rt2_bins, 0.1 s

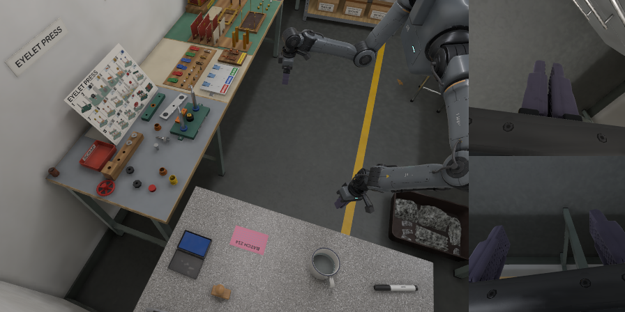R 516 -138 935, 0 0 -100, 0 100 0, 94. L 228 459 775, 24 8 -97, 90 37 25, 8. Base. Camera 537 1040 1919, 13 -55 -83, -98 -17 -4

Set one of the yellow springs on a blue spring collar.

0 128 128 128 128 128 128 0 123 127 122 123 126 159 231 128 128 128
